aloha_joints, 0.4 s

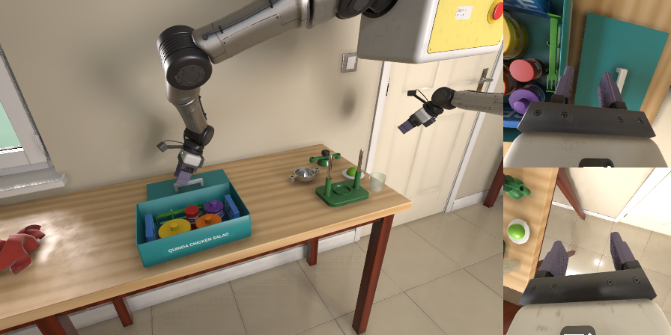R joints -43 14 17 124 43 -49 147, 237 -341 161, 61 21 -77, 32 -95 0, 70. L joints 43 68 -92 84 40 -58 -50, 370 597 118, 4 49 -87, 100 -9 0, 42. Torso joints 580. Base. Camera -473 706 568, 81 -36 -46, -43 -90 -5
[0.747, 1.188, -1.609, 1.462, 0.697, -1.014, -0.869, 0.45, -0.755, 0.245, 0.300, 2.173, 0.744, -0.859, 2.564, 0.75, 0.580, 0.000, 0.000, 0.000]

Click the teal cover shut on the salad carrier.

[0.812, 0.940, -1.636, 1.236, 0.604, -1.156, -0.830, 0.47, -0.755, 0.244, 0.299, 2.171, 0.745, -0.857, 2.562, 0.75, 0.580, 0.000, 0.000, 0.000]
